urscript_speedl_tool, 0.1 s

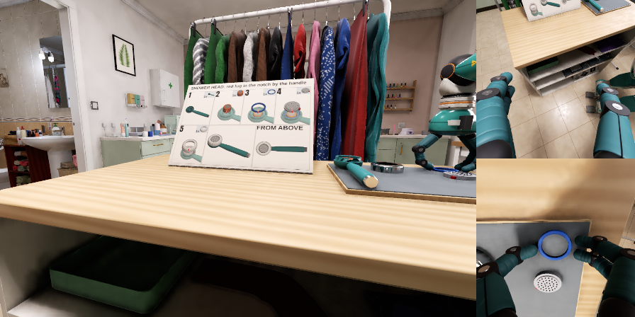R 517 109 509, 0 100 1, 97 1 -24, 52, tips 0 -35 132, 12 34 133, -12 34 133. L -421 -105 62, 46 66 60, 75 6 -65, 126, tips 0 75 145, 12 -74 147, -12 -74 147. Base. Head -45 9. Camera 983, 0 16 99, 100 0 0

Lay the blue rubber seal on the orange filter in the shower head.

speedl(in_tool([-0.001, 0.005, 0.007, 0.00, 0.00, 0.00]), a=5) # right
rq_move(150) # right
set_thumb([0.000, 0.000, 0.000]) # right
set_index([0.000, 0.000, 0.000]) # right
set_middle([0.000, 0.000, 0.000]) # right
speedl(in_tool([0.000, 0.000, 0.000, 0.00, 0.00, 0.00]), a=5) # left
rq_move(0) # left
set_thumb([0.000, 0.000, 0.000]) # left
set_index([0.000, 0.000, 0.000]) # left
set_middle([0.000, 0.000, 0.000]) # left
set_base([0.000, 0.000, 0.00])
set_head([0.00, 0.00])
